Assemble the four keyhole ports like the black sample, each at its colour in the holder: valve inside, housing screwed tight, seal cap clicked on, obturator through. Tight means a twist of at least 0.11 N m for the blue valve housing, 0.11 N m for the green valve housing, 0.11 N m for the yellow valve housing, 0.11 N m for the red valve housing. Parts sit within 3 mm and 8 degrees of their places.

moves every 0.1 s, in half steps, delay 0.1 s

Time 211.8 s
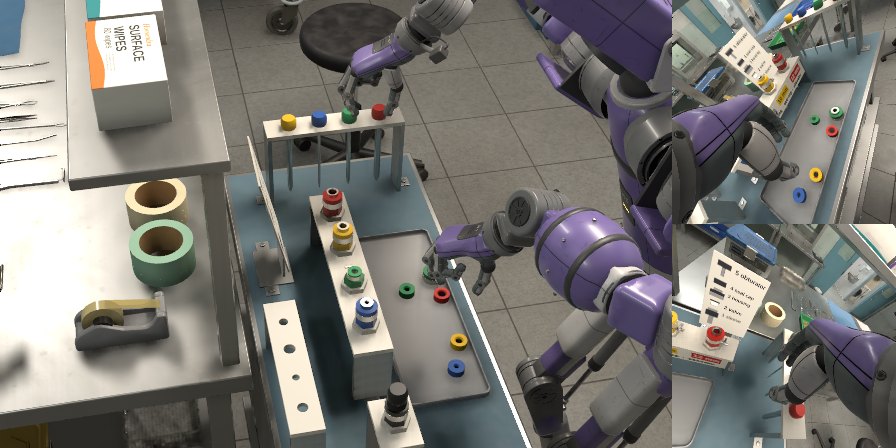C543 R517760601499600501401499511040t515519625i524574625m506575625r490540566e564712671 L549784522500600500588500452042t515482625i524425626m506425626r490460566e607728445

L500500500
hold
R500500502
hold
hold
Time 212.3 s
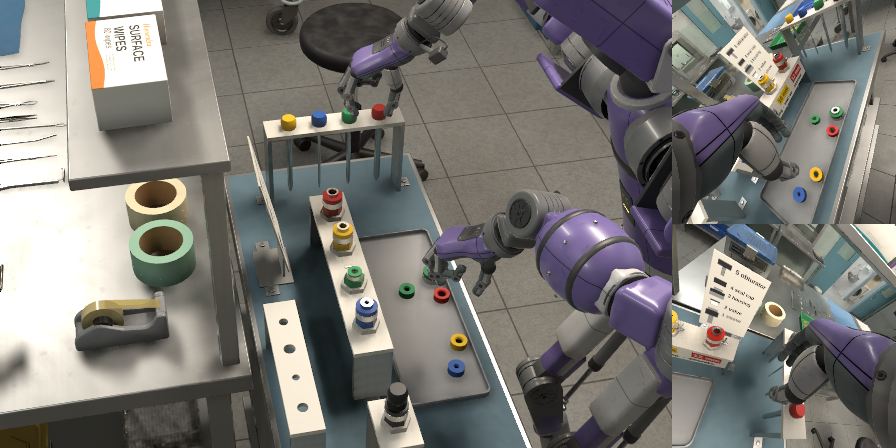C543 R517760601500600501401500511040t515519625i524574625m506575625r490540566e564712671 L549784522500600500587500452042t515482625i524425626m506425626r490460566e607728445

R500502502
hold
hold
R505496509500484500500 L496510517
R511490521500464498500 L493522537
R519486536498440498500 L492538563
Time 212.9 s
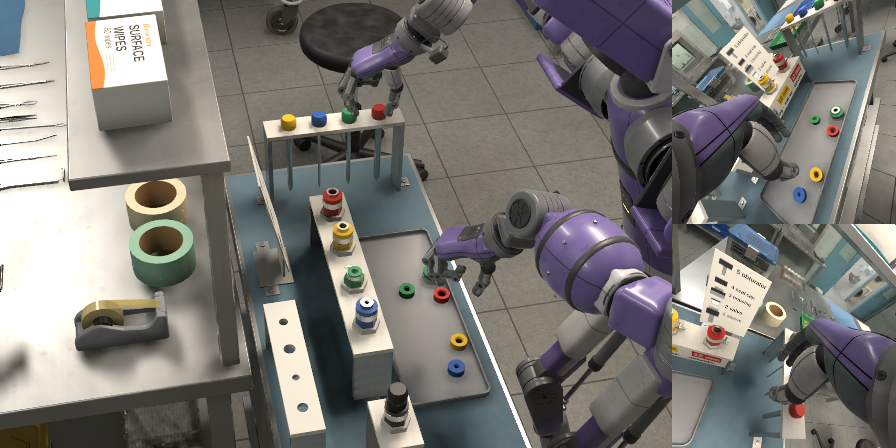C543 R518759602500600501400500503040t515519625i524574625m506575625r490540566e568716675 L549785524500600501587500452042t515482625i524425626m506425626r490460566e603728446

R524484547498420498500 L490548582
R529480553500408500500 L487554590e387520564
R527478553500406500500 L485554591500498500500e392526572
R526478551500410500500 L487554586e403534581
R524480547500416500500 L488550582
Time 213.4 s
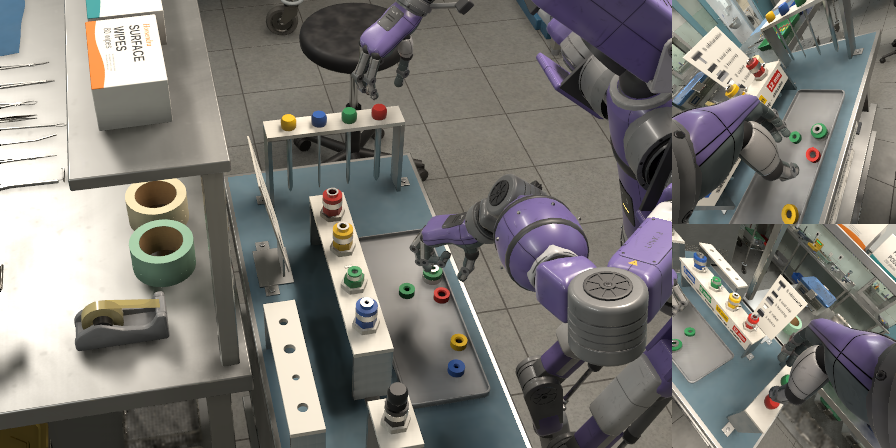C543 R524754615500600500425500434040t515519625i524574625m506575625r490540566e586731688 L546798546501600500588499452042t515482625i524425626m506425626r490460566e575734463

R519486538500434500500 L492542563
R513492525500454498500 L495530541
R507496511500476498500 L496516517
L499506504
R500500500
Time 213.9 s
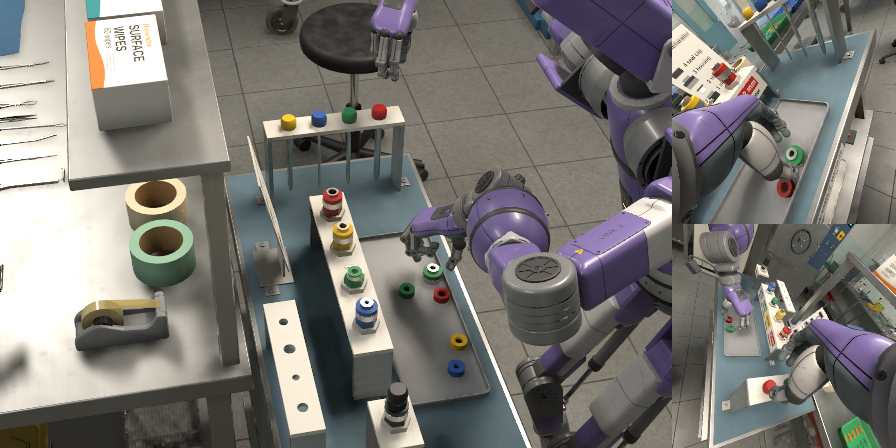C543 R528752622500600499460499408040t515519625i524574625m506575625r490540566e588732688 L544807558501600500588500452042t515482625i524425626m506425626r490460566e567741472

hold
hold
hold
R500500498
hold
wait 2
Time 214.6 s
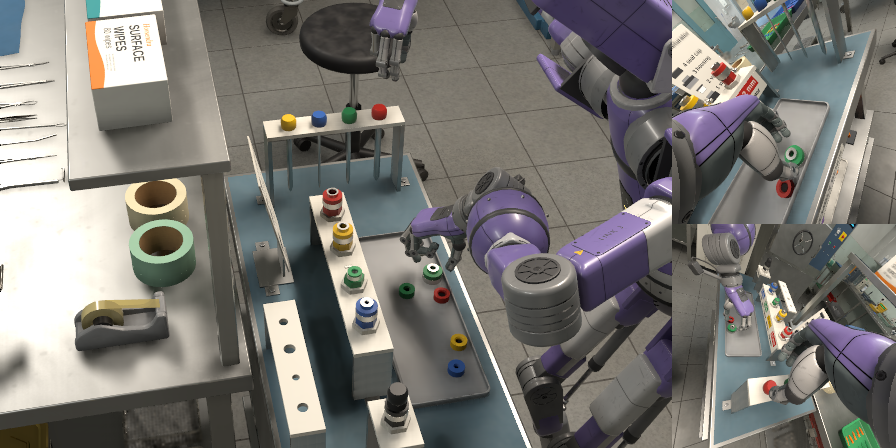C543 R528751622500600499460500408040t515519625i524574625m506575625r490540566e587732688 L544807558500600500588500452042t515482625i524425626m506425626r490460566e567741472

L500512500
L500524500
L500528500
L500524500
L500514500
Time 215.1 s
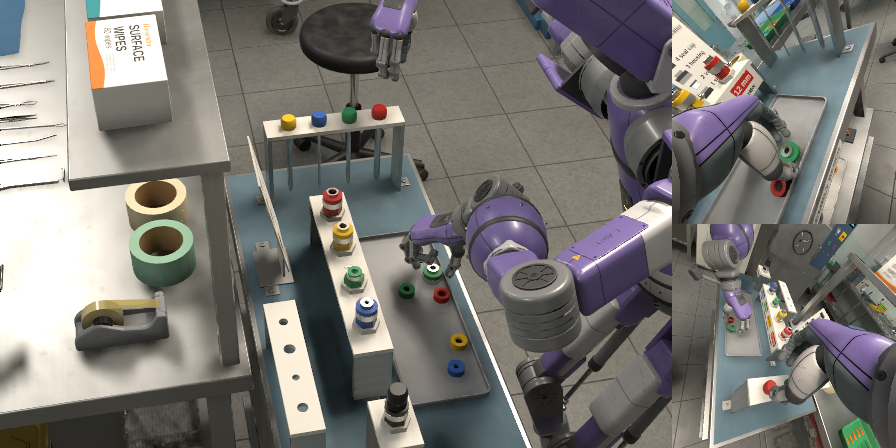C543 R528752622500600499460500408040t515519625i524574625m506575625r490540566e587732688 L544812558501600500588500452042t515482625i524425626m506425626r490460566e567744473

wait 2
L500500500
Lt500496500i500504500m500504500
Lt500494500i500506500m500506500
Lt500494500i500506500
Lt500494500i500506500m500506500
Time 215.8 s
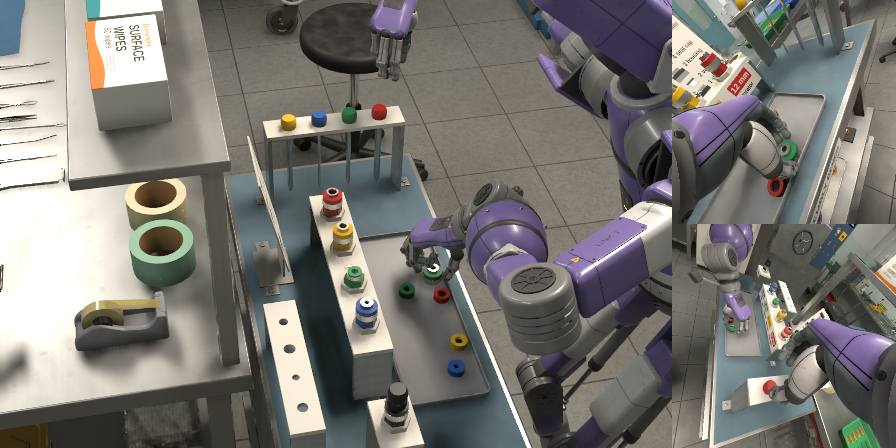C543 R528751622500600499460500408040t515519625i524574625m506575625r490540566e587732688 L544812558501600500588500452032t515477625i524430626m506430626r490460566e567745473

Lt500495500i500506500m500506500
Lt500498500i500506500m500506500
Lt500496499i500502499m500502499
Lt501490497i500502498m500502498r500500498
Lt501485496i499503498m500504497r500500497
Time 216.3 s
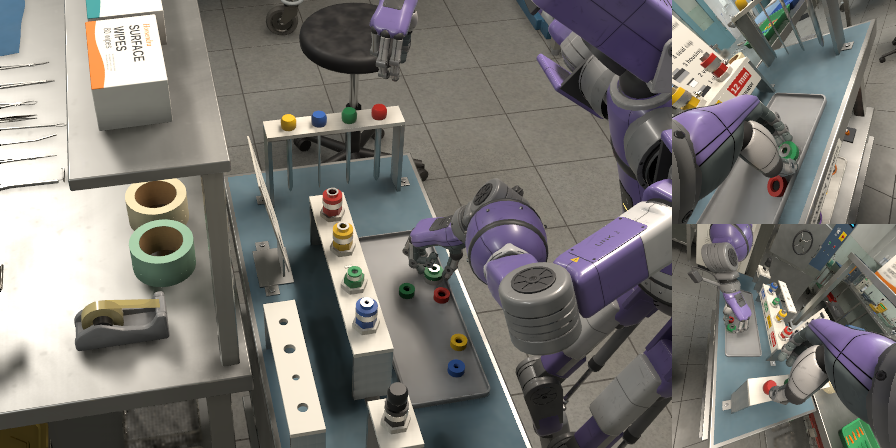C543 R528752622500600499460500408040t515519625i524574625m506575625r490540566e587732688 L544812558501600500588500452027t515475625i524434625m506433626r490460566e567745473

Li499505499
L500498500t501489498i499506499m500506498r500500497
L498480498498498500500i499507499r500500497
L496460497498492502500e496472500
L484440488500468500500r500500497e493462507
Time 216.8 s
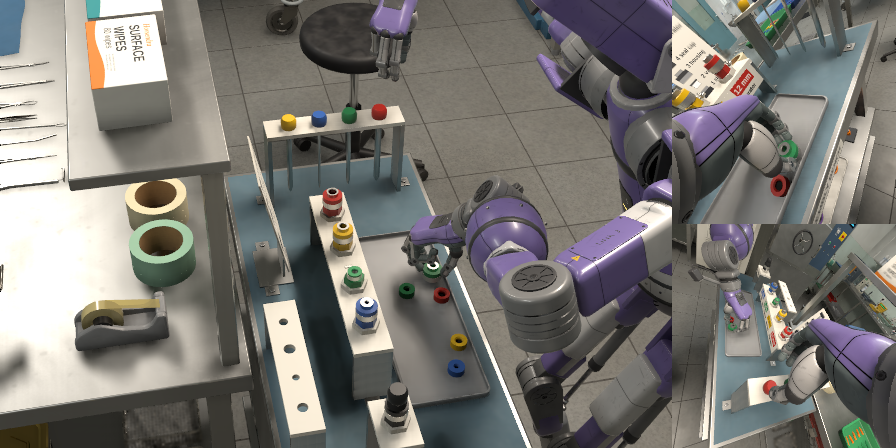C543 R528751622500600499460500408040t515519625i524574625m506575625r490540566e587732688 L543808558500600499589500455026t515474625i524434626m507433625r490460561e567742473

L471432477500442500500e486460516
L460434467500420500500t501488497r500499497e479468529
L453448460500406500500e475478539
L450452456500398500500e473482546
L448454458498398500500r500499498e472468552
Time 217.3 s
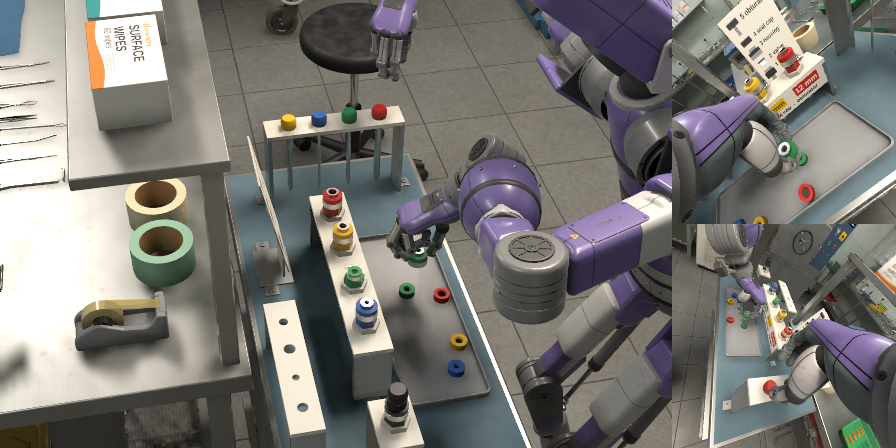C543 R528751622500600499460500408040t515519625i524574625m506575625r490540566e587732688 L533793549500600501597500524026t515474625i524434626m507433625r490459558e562735480

L450456458498398500500e477430559
L450456458498398500500e486398564
L450454456498398500500r500499499e496394565
L448454456498398500500e497428559
L448452456498400500500e495452557
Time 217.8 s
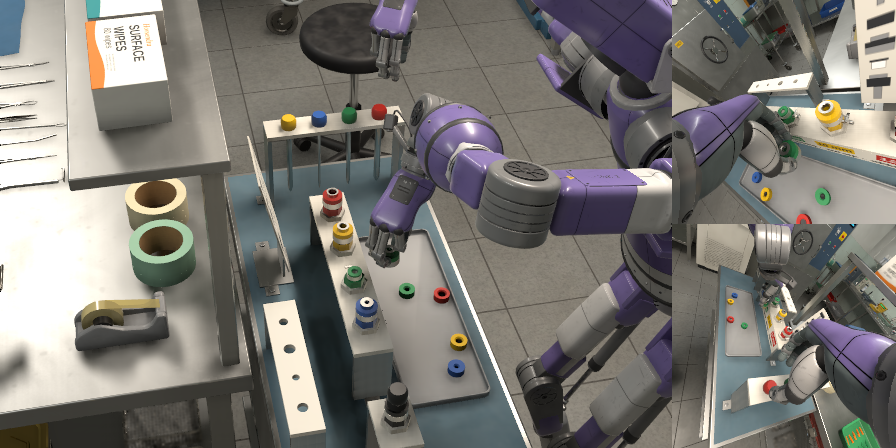C543 R528751622500600499460500408040t515519625i524574625m506575625r490540566e587732688 L520781538500600500538500592026t515474625i524434626m507433625r490457555e559714495

Re498500500 L450458458500402500500e495466557
L455466463500410500500e495474559
L462480466498420500500e490498552
L475500479498450502500e489514528
L489518491500478502500e491518509
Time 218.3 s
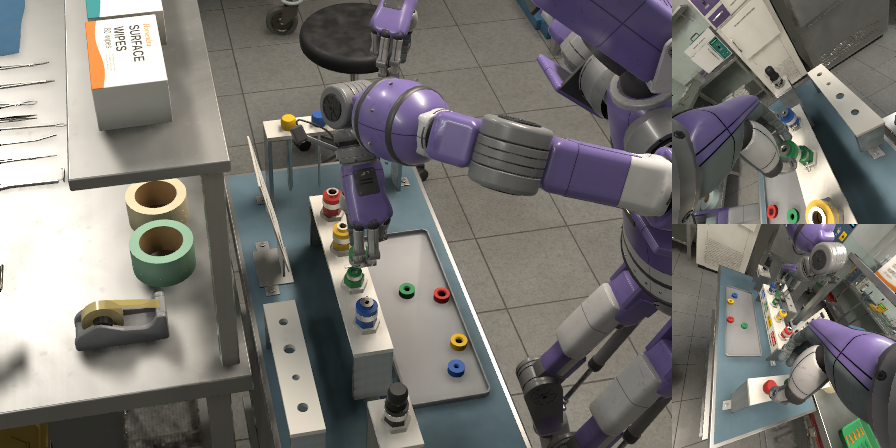C543 R528752622501600499460500408040t515519625i524574625m506575625r490540566e587732688 L509775529500600500466500594026t515474624i524434626m507433625r490457555e557711508

L498514496
hold
L500500500
hold
hold
L498504498
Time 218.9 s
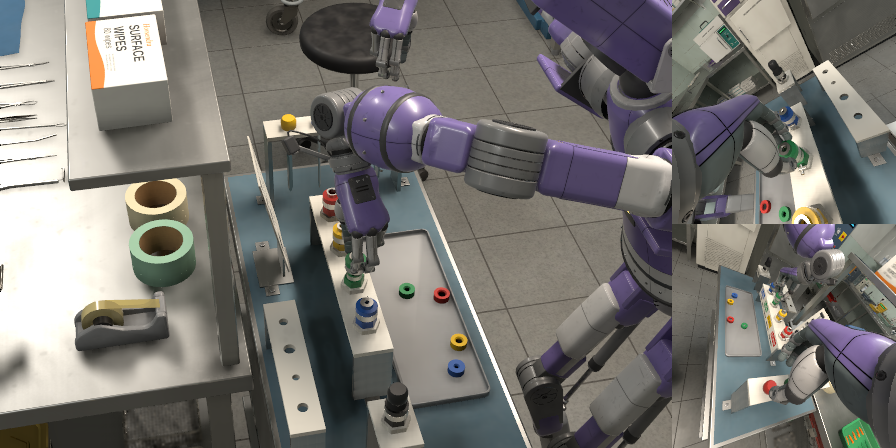C543 R528752622500600499460500408040t515519625i524574625m506575625r490540566e587732688 L509776528500600500464500593026t515474624i524434626m507433625r490457555e556712508

L496510499
L498512498
L500512500
L500510500
L500510500
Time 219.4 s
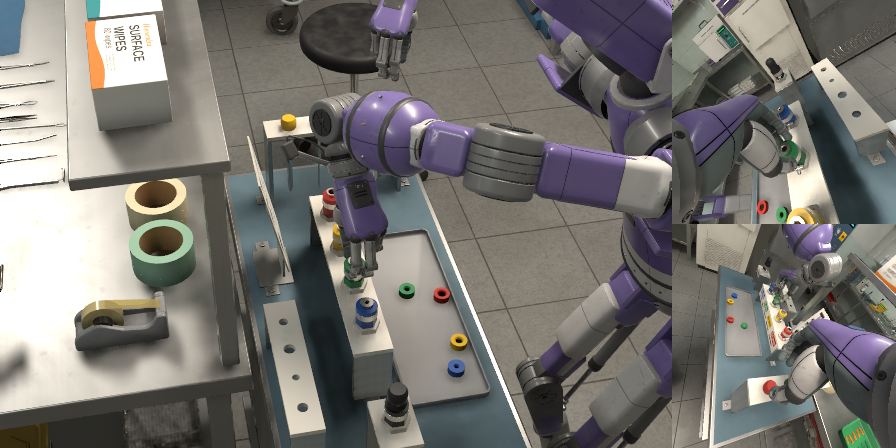C543 R528751622500600499460500408040t515519625i524574625m506575625r490540566e587732688 L509779528500600500464500593026t515474624i524434626m507433625r490457555e556713508

hold
hold
hold
L498502500500526498500
L498502500500556500500
L500502500500584500500e519466461
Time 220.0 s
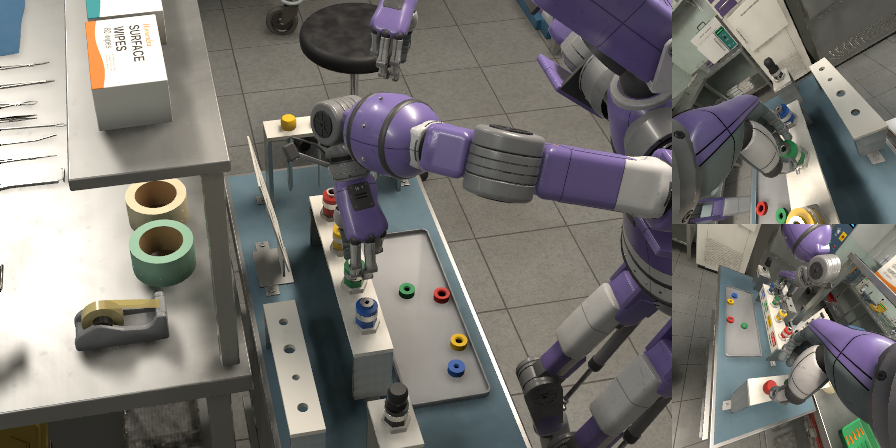C543 R528752622500600499460500408040t515519625i524574625m506575625r490540566e587732688 L508780528500600500476500597026t515474624i524434626m507433625r490457555e557712505

L500502500500602500500
L500502500500608500500
L500502500502608500500e537478425
L500502500502612498500
L500502500500610498500e546496416
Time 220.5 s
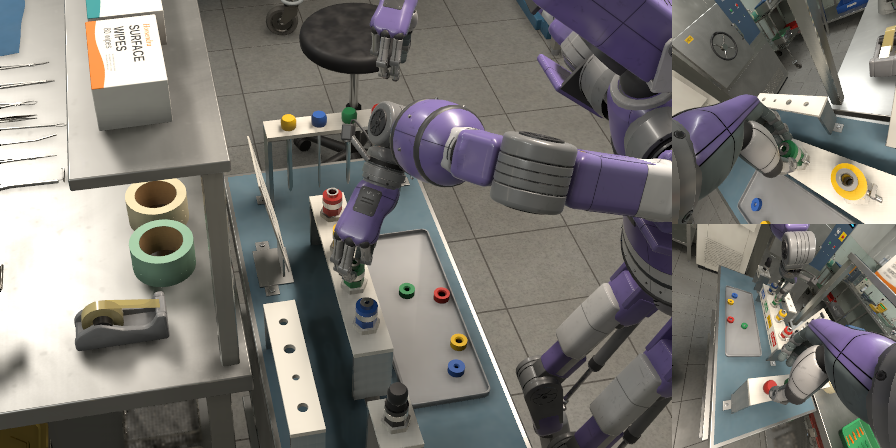C543 R528752622501600499460499408040t515519625i524574625m506575625r490540566e587732688 L508780528500600500564500577026t515474624i524434626m507433625r490457555e566705487

L500502500500608500500
L500502500502608500500e552520413
L500502500502604500500
L500502500502598500500e539524443
L500502498502590500500
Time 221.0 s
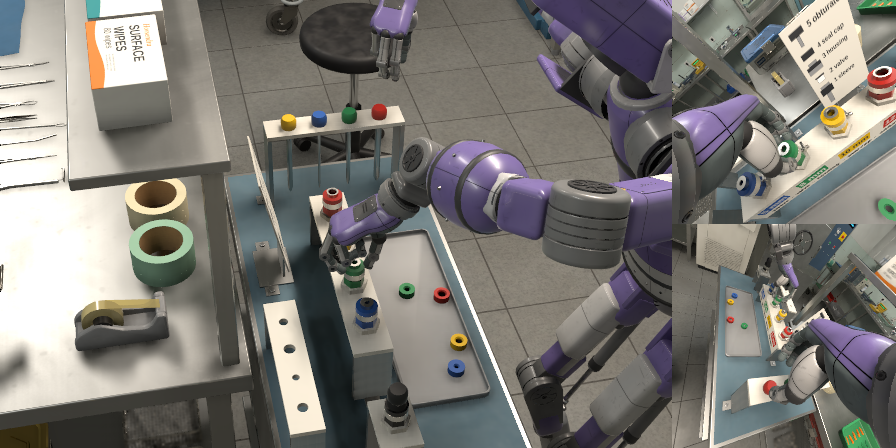C543 R528751622500600499460499408040t515519625i524574625m506575625r490540566e587732688 L509780528500600499599500489026t515474624i524434626m507433625r490457555e578709468

L500502498502580500500
L498502500500574500500
L498502500500576500500
L500502500500578500500
L500502498500580500500
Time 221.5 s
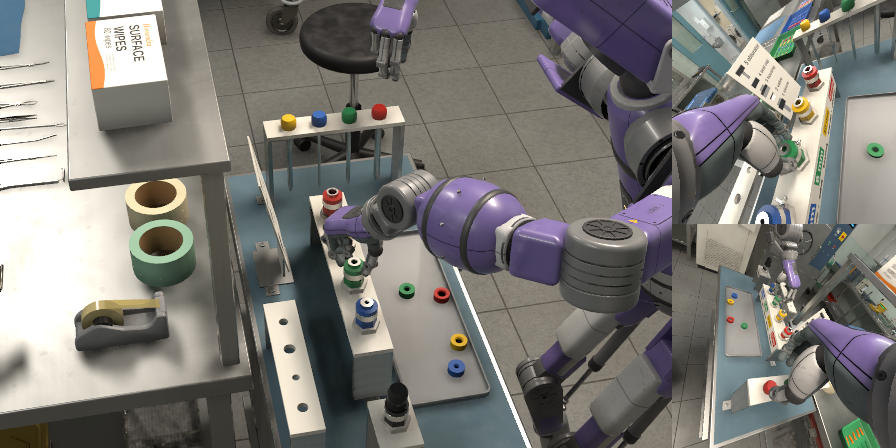C543 R528751622500600499460499408040t515519625i524574625m506575625r490540566e587732688 L509780528500600499567500426026t515474624i524434626m506433625r490457555e579720462

L498502498500592498500
L498502500500606498500e447546547
L500502500500612500500
L500502500500612500500
L500502500500610498500e432514603
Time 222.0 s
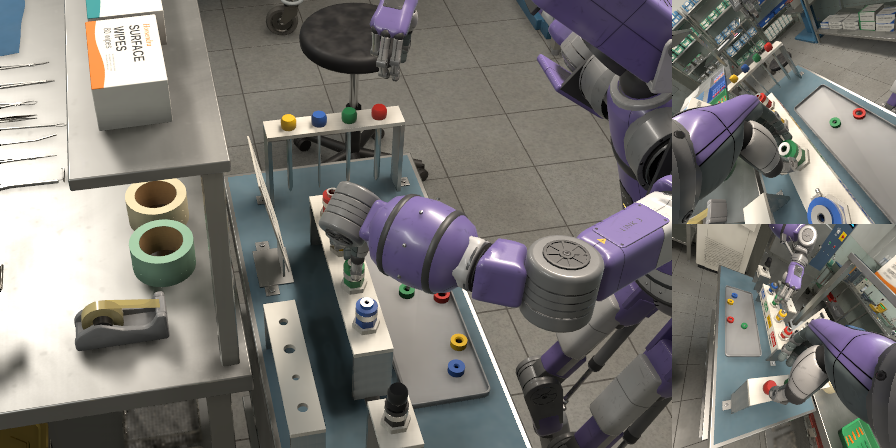C543 R528751622500600499460500408040t515519625i524574625m506575625r490540566e587732688 L509780528499600500484500401026t516474624i524434626m507433625r490457555e565732475

L500502500498610498500
L500502502498596498500
L500502502498576498500t499488497m500504499
L500500500498544498500
L500500500496518500500
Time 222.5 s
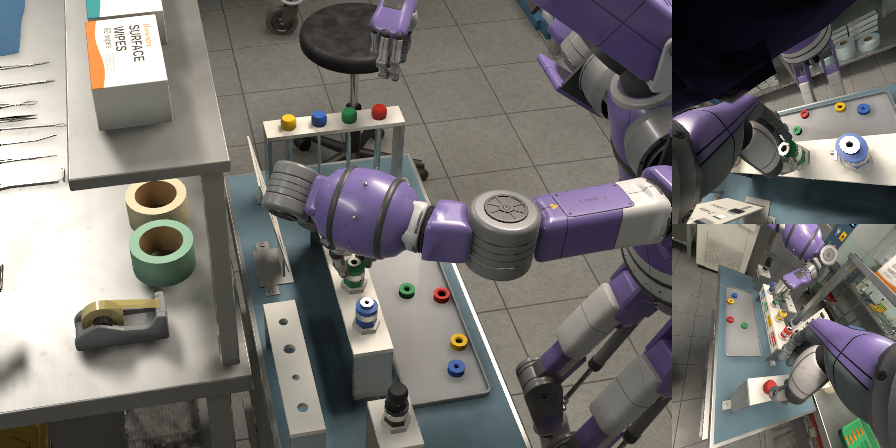C543 R528752622500600499460500408040t515519625i524574625m506575625r490540566e587732688 L509780528500600501417501445026t516474624i524434626m507433625r490457555e554733498

hold
hold
Lt499492498i499504498m500503499
Lt500497500i500502500m500501500
Lt500501500i500499500m500499500
Lt500501500m500499500
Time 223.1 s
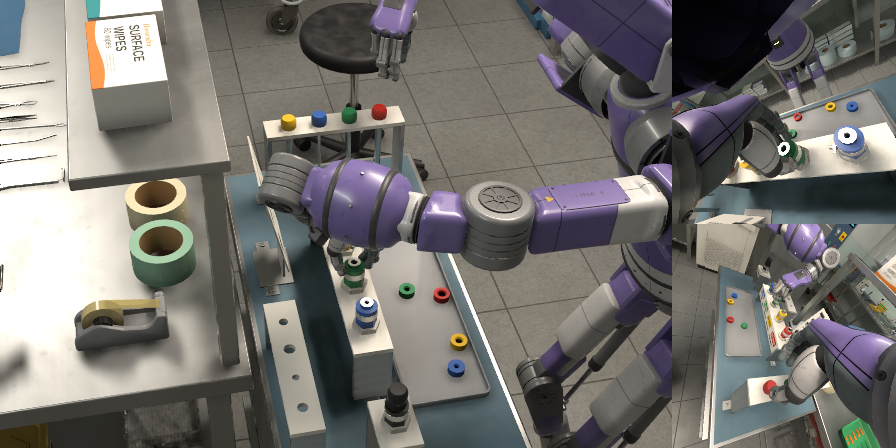C543 R528751622500600499460500408040t515519625i524574625m506575625r490540566e587732688 L509780528500600500415500448027t515474625i524433626m507432626r490457555e554733498

L500502500t500502500i500498500m500498500
Lt500502500i500498500m500498500
Lt500505500i500494500m500495500r500500501
Li500494500m500495500r500501505
Lr500503506
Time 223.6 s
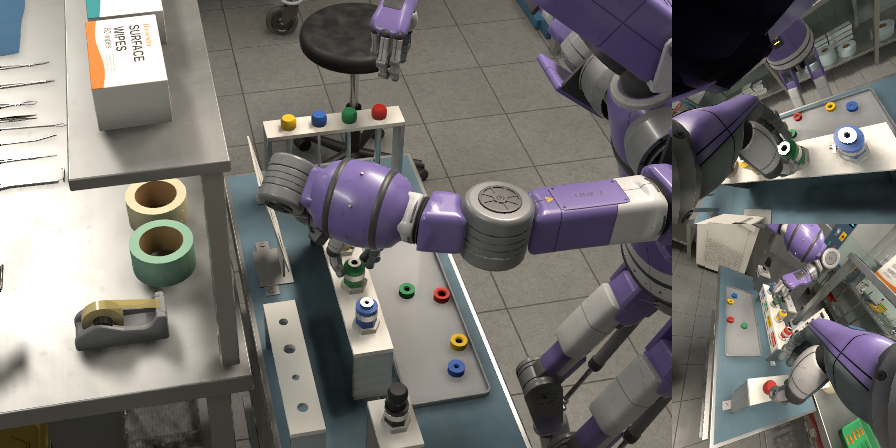C543 R528751622500600499460500408040t515519625i524574625m506575625r490540566e587732688 L509780528500600500415500448035t515478625i524428626m507428626r490457556e554733498

Lr500503507
R500502498500498500500 L500500500500496500500r500501505
R492508483500488500500 L500502500500476500500r500500504e507496475
R481516462500472500500 L500502500500450500500i500501500
R468528437502454500500 L500502498500422500500r500500502
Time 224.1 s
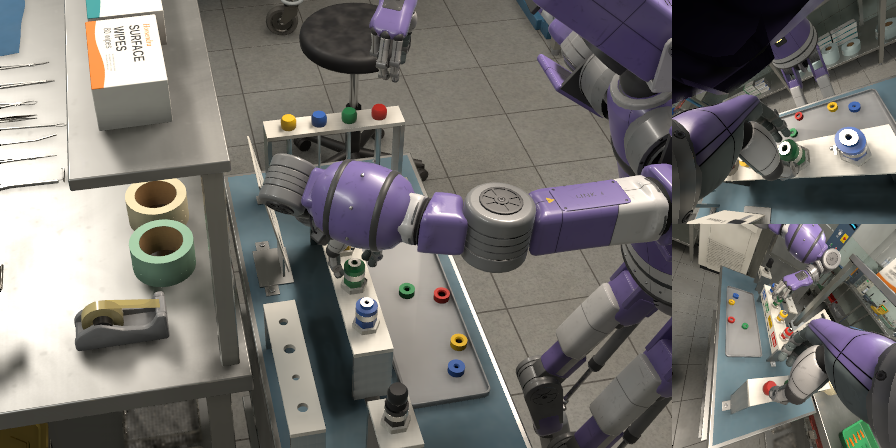C543 R527752620500600499466499406040t515519625i524574625m506575625r490540566e584729687 L509780528500600499422499438041t515481625i524425626m507425626r490460565e556732493

R456538419502440500500 L500504498502402500500e549498393
R450542409500432500500 L500504500502392500500
R450542407500430500500 L502502502502390500500e568484401
R453540411500430502500 L502498502502392502500
R455542411498432502500e400494391 L502498500502392502500
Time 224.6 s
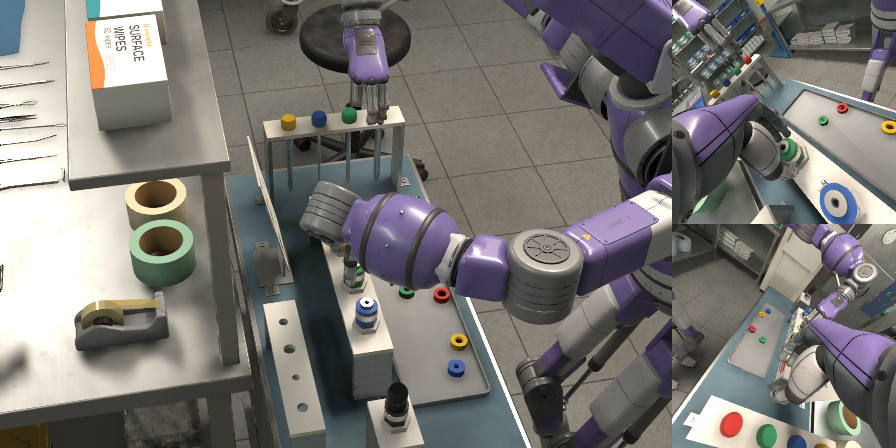C543 R515762598501600501523500403040t515519625i524574625m506575625r490540566e556722667 L509781528501600499501499400040t515481625i524426626m507425626r490460566e571729468

R458540419498438500500e414504390 L502500500502400502500e549446460
R463532430500446502500e433508395 L500498502502414502500
R466530436500450502500e445516396 L500498502502422502500
R469528441500456502500e455516399 L500498502502426500500
R471530445500460500500e465516399 L502500500500428500500e504450518
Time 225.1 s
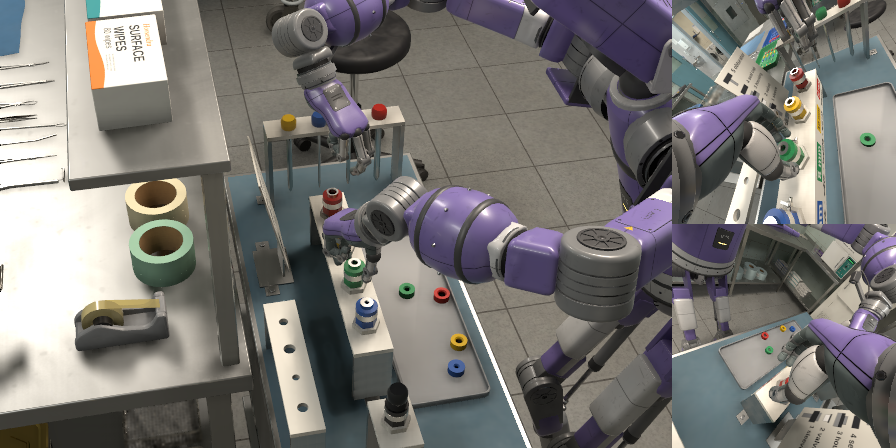C543 R505772578501600500569499427040t515519625i524574625m506575625r490540566e538725638 L509781528500600500574500433040t515481625i524426626m507425626r490460566e580713464

R474530453500464500500 L502502500500428498500e496472517
R484532470500476502500 L500500500500420500500
R495536489 L498498500500412502500
R498526502 L498498502500404502500
L499500504500396500500e452480570
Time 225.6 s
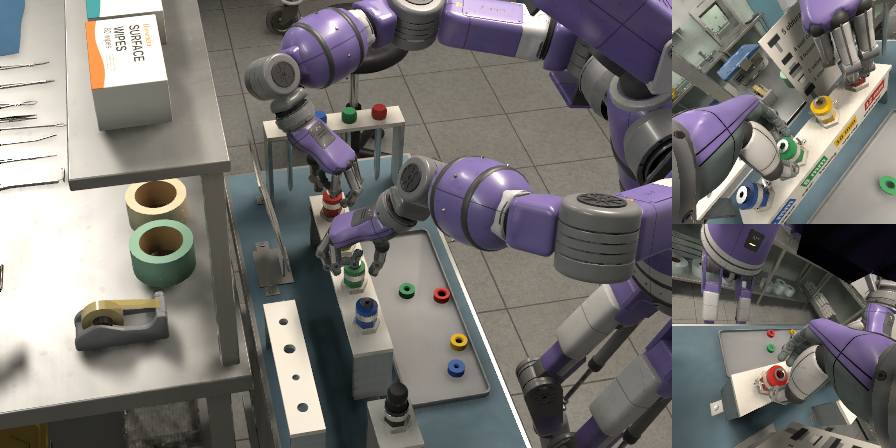C543 R501780570501600500583500444040t515519625i524574625m506575625r490540566e534729625 L509781528500600500600500498040t515481625i524426626m507425626r490460566e575707471

L498500502500390500500
L498500500498388500500e449488591
L500502500498390498500
L500500500498388498500e455512588
L502500502500392500500
